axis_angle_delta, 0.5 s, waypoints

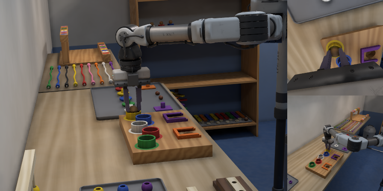R 748 141 69, 0 1 -100, -100 0 0, 25. Base. Camera 920 1574 481, -14 -96 -25, -99 15 -5

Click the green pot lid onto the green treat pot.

position: 0.0 0.0 0.0; rotation: -0.59 -0.09 -0.81 0.1; gripper: 4.0
base: 0.0 0.0 0.0
